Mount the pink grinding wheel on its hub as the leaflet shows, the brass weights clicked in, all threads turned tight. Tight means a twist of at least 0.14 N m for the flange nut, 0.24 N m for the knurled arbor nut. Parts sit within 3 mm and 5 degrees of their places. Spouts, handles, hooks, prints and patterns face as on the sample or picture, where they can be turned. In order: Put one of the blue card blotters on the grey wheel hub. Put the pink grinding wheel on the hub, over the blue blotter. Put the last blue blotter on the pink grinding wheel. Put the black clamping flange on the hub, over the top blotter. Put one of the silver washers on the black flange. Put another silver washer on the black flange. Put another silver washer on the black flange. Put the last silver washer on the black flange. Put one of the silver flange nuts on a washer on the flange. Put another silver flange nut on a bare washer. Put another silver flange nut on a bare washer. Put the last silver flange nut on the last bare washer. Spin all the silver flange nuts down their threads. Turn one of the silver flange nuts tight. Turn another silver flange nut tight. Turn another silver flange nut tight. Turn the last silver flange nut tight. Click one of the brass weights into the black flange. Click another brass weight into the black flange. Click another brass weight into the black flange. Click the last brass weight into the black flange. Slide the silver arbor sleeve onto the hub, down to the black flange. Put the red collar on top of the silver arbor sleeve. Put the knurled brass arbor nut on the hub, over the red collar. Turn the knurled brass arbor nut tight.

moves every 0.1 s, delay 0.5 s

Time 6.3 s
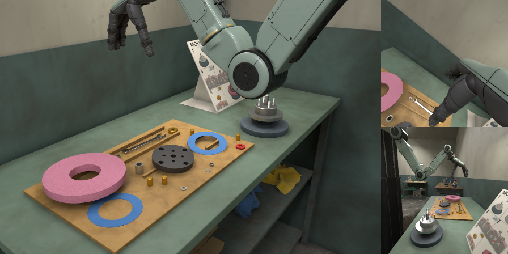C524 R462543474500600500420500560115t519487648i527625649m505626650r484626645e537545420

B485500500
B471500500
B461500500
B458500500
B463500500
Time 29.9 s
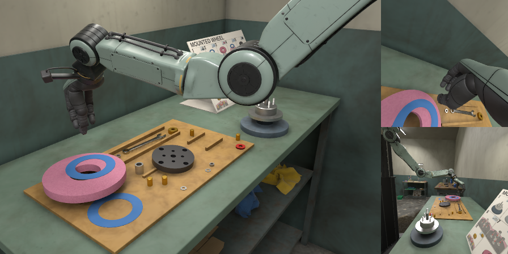C524 R429590453498600502449498586020t520537648i527576650m505576649r484577645e529539395

R499502501
R500503501
R500505501
R500506501
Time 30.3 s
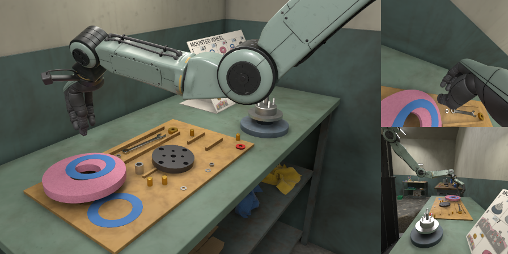C524 R429591453499600502449498586020t520537648i527576650m505576649r484577645e528538395

R499505501
R499505501
R499505501
R500505500
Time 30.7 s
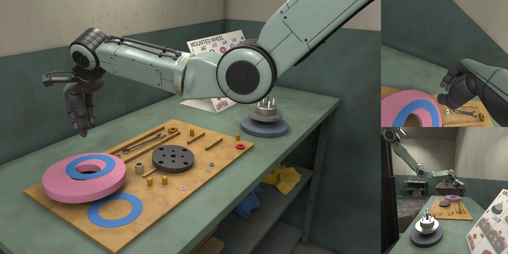C524 R429592454499600502449498586020t520537648i527576650m505576649r484577645e528538396

R500506500
R500507501
R499506501
R499506500
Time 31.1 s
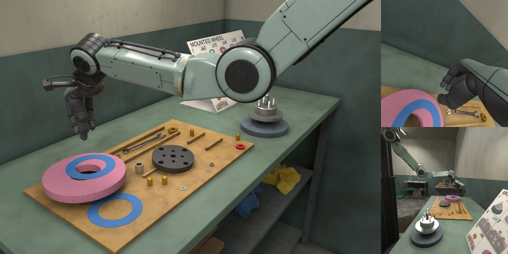C524 R428595454499600502449498586020t520537648i527576650m505576649r484577645e528538396

R500506500
R500506501
R500507501
R500507500
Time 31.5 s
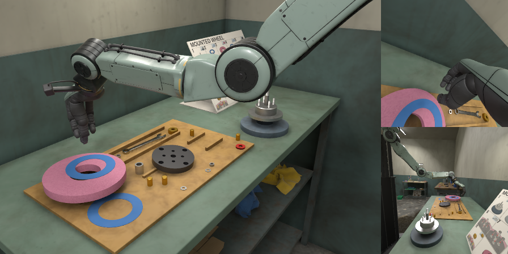C524 R428597454499600502449498586020t520537648i527576650m505576649r484577645e527537396

R500506500
R500506501
R499505503
R498504504
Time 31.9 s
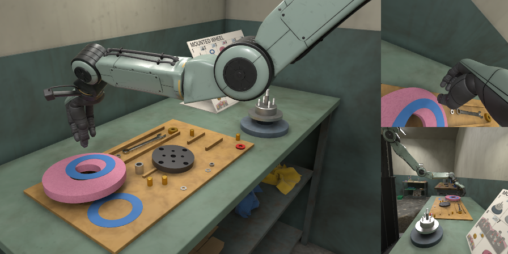C524 R428600455499600502449498586020t520537648i527576650m505576649r484577645e527537396

R497504504
R497504504
R497504503
R498503503
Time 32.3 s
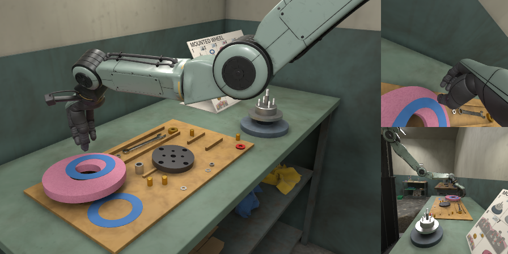C524 R428603455499600502449498586020t520537648i527576650m505576649r484577645e526537397

R497501504
R497500505
R497499505
R498500504
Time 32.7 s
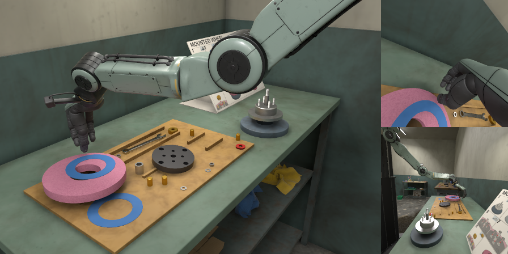C524 R426605457499600502449498586020t520537648i527576650m505576649r484577645e524534398

hold
hold
hold
hold
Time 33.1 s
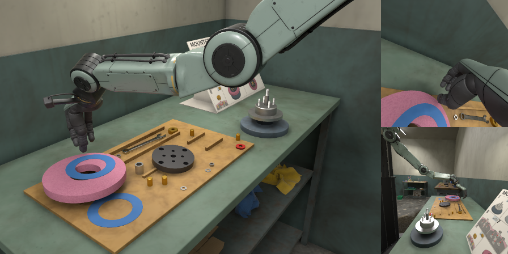C524 R425606458499600502449498586020t520537648i527576650m505576649r484577645e522532399

R500496500
R500493500
R500492500
R500493500
R500495500
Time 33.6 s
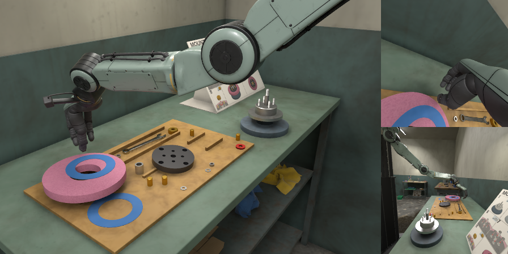C524 R425606459498600502449498586020t520537648i527576650m505576649r484577645e521531400

hold
hold
Rt500498500i500502500m500502500r500501500
Rt500495500i500505500m500505500r500505500
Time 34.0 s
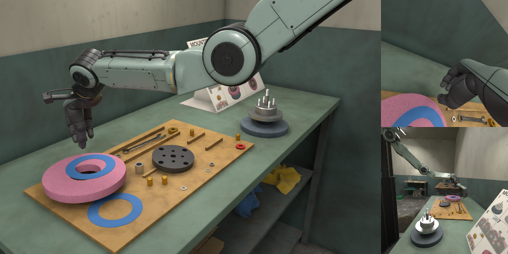C524 R425603459498600502449498586020t520537648i527576650m505576649r484577645e522531400

Rt500492500i500508500m500508500r500508500
Rt500490500i500510500m500510500r500509500
Rt500489500i500511500m500511500r500510500
Rt500488500i500511500m500511500r500510500
Rt500488500i500511500m500511500r500511500
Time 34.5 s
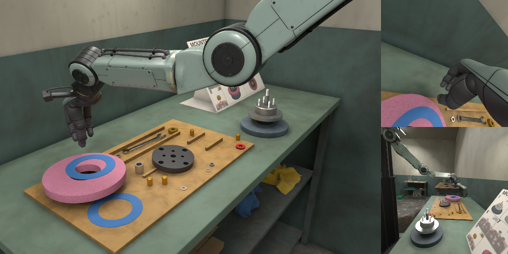C524 R425602459498600502449498586022t519536648i527577649m505577649r484577645e522532400

Rt500488500i500511500m500511500r500512500
Rt500489500i500511500m500511500r500512500
Rt500494500i500504500m500506500r500506500
R502500497t500501500i500498500m500498500r500499500
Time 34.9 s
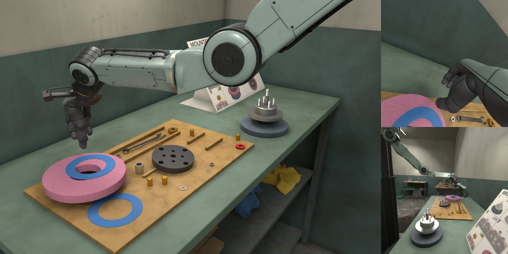C524 R425602459498600502449498586046t519524648i527589650m505589649r484589645e522532400

R505501493500501500500t501500500i500500501m500499500r499500500
R510503487500502500500t500496500i500505500m500504500r500504500
R514504480500503500500t500492500i500509500m500509500r500509500
R516505476500503499500t500489500i500510500m500511500r500510500
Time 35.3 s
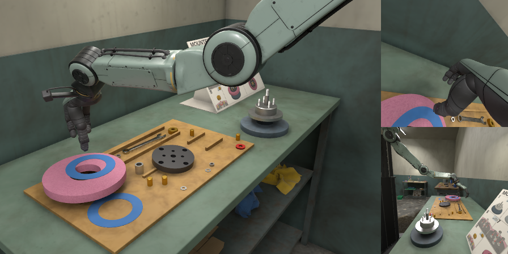C524 R425602459498600502449498586071t519511649i527601650m505602650r484602645e522532400

R517505476500503499500t500489500i500511500m500511500r500511500
R514504480500503499500t500489500i500511500m500511500r500511500
R510504486500502500500t500489499i500510499m500511500r500511500
R506502493500501500500t500490498i500510498m500511499r500511499
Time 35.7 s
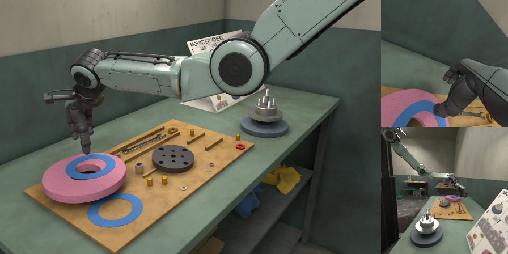C524 R428603455498600502451498587078t519508649i527605650m505605650r484606646e525535397

Rt500490496i500510496m500511497r500510497
Rt500489495i500511495m500511495r500510495
Rt500491495i500508495m500508495r500508495
hold
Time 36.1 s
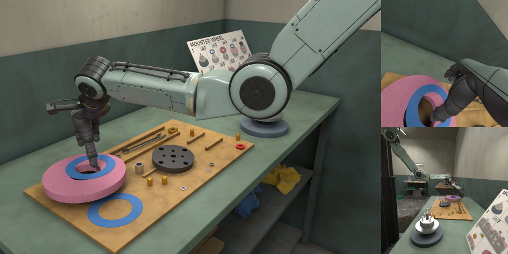C524 R434605445499600502455497589107t519493649i527620650m505619650r484620646e533543390

hold
hold
hold
hold
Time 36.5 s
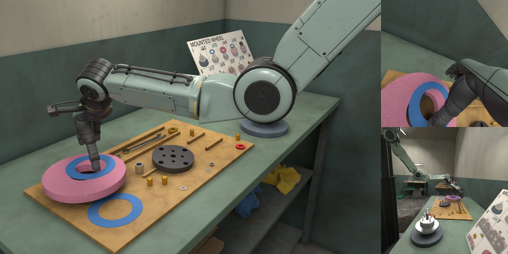C524 R435605444499600502455497589115t519482645i528630646m505631647r484631643e535545389

R500501499
R499503499
R500504500
R500504500
R500504500
R499503500
hold
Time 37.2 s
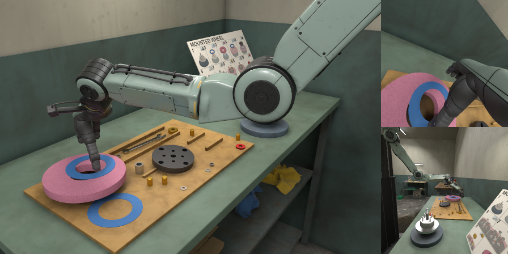C524 R435605444499600502455498589115t519477642i528635643m505636644r483636640e534544389

hold
hold
hold
hold
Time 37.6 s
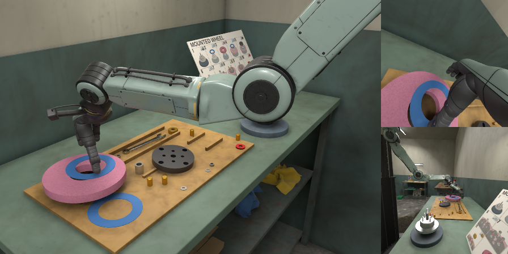C524 R435607444499600502455498589115t519477642i528635643m505636644r483636640e534544389

hold
R501501500
hold
R500500500
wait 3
R500501500
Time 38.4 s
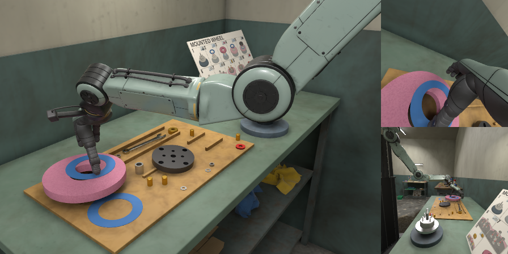C524 R435608444499600502455498589115t519477642i528635643m505636644r483636640e534544389

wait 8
R500501500
hold
Rt501500500
hold
hold
hold
R500501500
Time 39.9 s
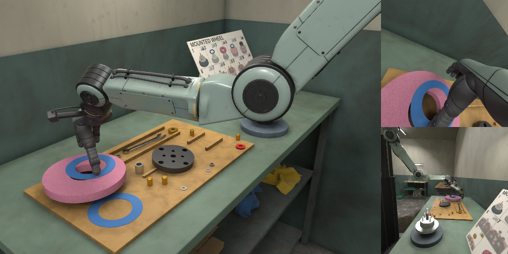C524 R435608444499600502455498589115t520477642i528635643m505636644r483636640e534544389

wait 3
R499501502
R497501504
R496500506t500501500
R495500507
R495501507
R496500507t500501500
R496500507
R496501507
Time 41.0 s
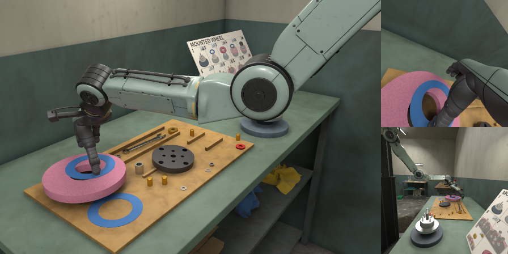C524 R434609445499600502455498589115t520476641i528635643m505636644r483636640e533543390

R495500507
R495500507
R495500506
R496501506
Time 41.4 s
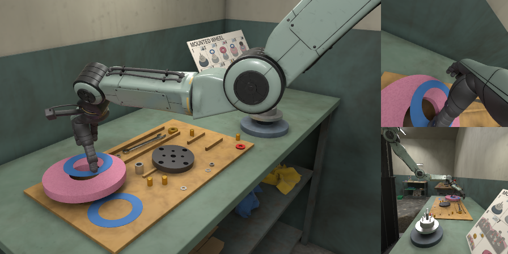C524 R433609448499600502455498589115t520476641i528635643m505636644r484636640e530541392

R496500506t500501501
R497500505
R498501503
hold
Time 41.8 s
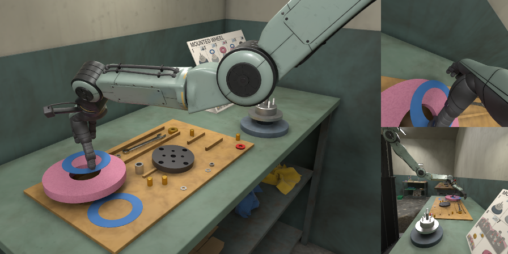C524 R430608451499600502455498589115t520477641i528635643m505636644r484636640e527538394

hold
hold
R501497499
R502493497
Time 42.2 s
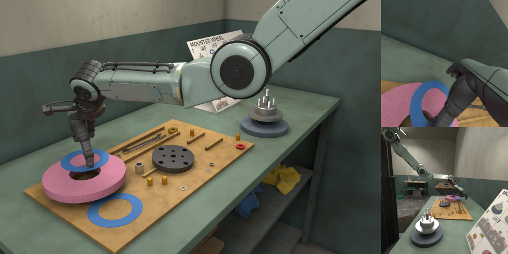C524 R429609453499600502455498589115t519477641i528635643m505636644r484636640e525536396

R504493491
R507495485t500499500
R508498485
R506499489
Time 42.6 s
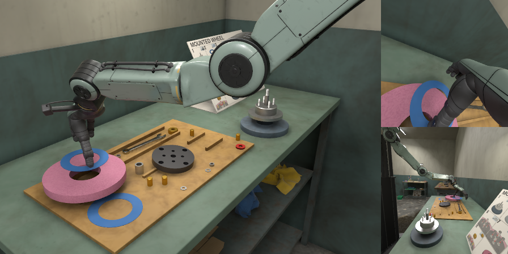C524 R428608454499600502455498589115t519477642i528635643m505636644r484636640e525535396

hold
R500500499
hold
hold
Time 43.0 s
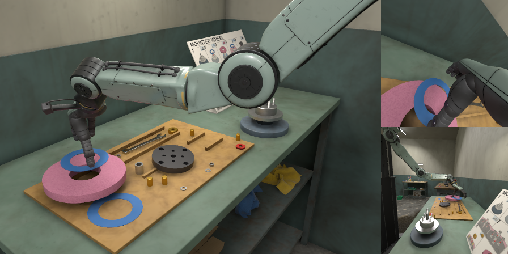C524 R430606450499600502455498589115t520477642i528635643m505636644r484636640e528539393

hold
hold
hold
R499502499500501500500
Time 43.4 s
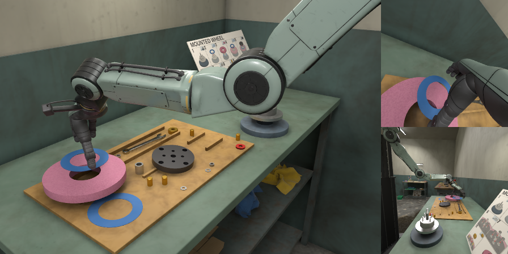C524 R432606447499600502455497589115t519476642i528635643m505636644r484636640e530541391

R497504496500502500500
R496507494500502500500
R496509494500502500500
R497508497
R498504500
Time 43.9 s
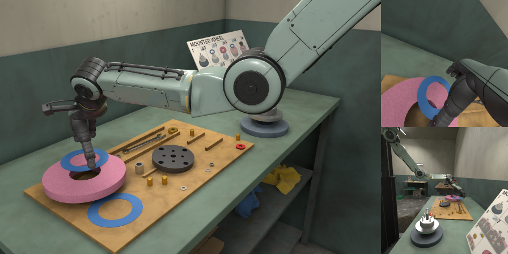C524 R432606447499600502455498589115t519476642i528635643m505636644r484636640e530541391

R500502500
R501501500
hold
hold
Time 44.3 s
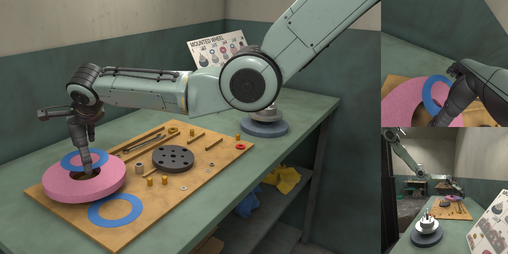C524 R430609445499600502458498591115t519476642i528635643m505636644r484636640e528540390

Rt500505503i500497502m500497502r500496502
Rt500507504i500495503m500495503r500495503
Rt500507503r500495503
Rt500506503i500495503m500495503r500496503
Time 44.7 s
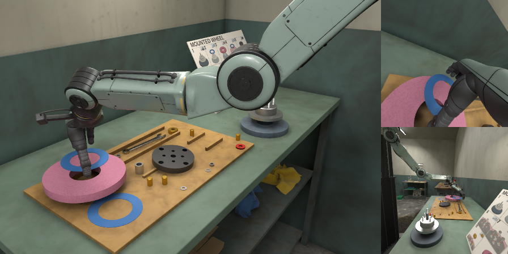C524 R430610445499600502458498591115t519476642i528635643m505636644r484636640e527539391

Rt500505502i500496503m500496503r500495503
Ri500495503m500496503r500495502
Rt500505502i500494503m500495502r500494501
Ri500494502m500494501r500495500
Rt500499499i500499500m500494500r500495500
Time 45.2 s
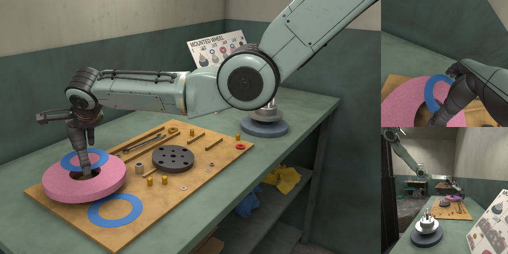C524 R430610445499600502458498591115t519481645i528632645m505632646r484632642e527539391

Rt500501500m500501500
Rm500501500
hold
hold
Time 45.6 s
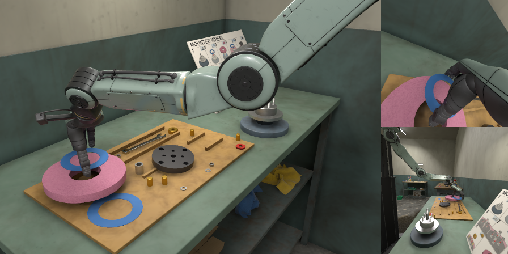C524 R430610445499600502458498591115t519487647i528626649m505627650r484626645e528539391

hold
hold
hold
R501494501
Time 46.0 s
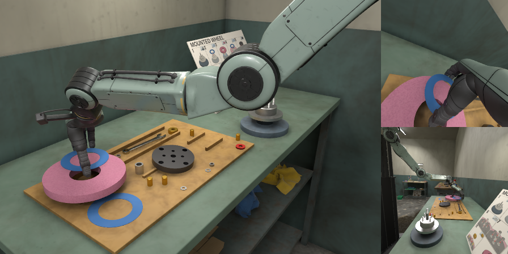C524 R430610445499600502458498591115t519486647i528626649m505626650r484621645e527539391

R504487502
R514481508
R526478515
R536481520
R542485524
R544489525500501499500
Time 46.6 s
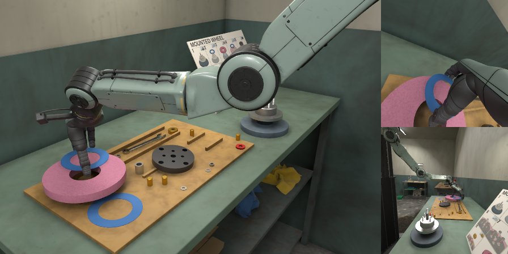C524 R430609445499600502458498591115t519486647i528626649m505626650r484621645e528539390

R544491526
R545493526
R545493526
R545493526500501500500
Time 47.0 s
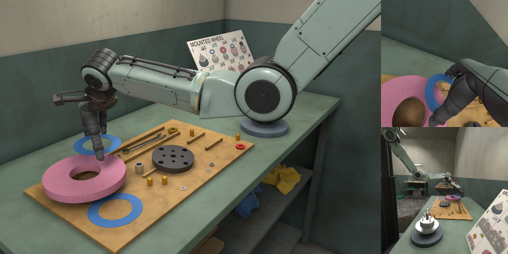C524 R440600451499600502458497591115t519486647i528626649m505626650r484621645e537546391

R545493526
R545493526
R544492526
R544492526500501499500
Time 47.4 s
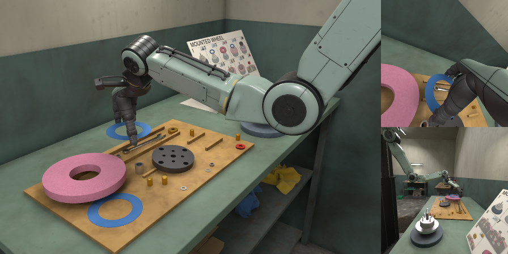C524 R457596461499600503459497591115t519486647i528626649m505626650r484621645e551552392

R545493525
R545493525
R545493526
R544493526
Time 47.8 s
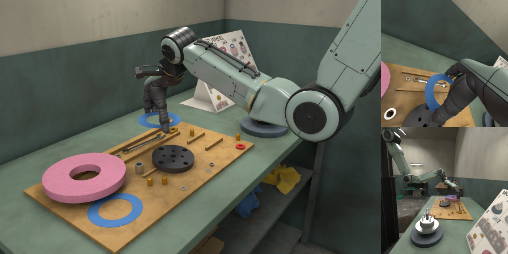C524 R478593472498600502459497591115t519486647i528626649m505626650r484621645e562556393

R544492526
R545492526500501499500
R545492526
R545492526
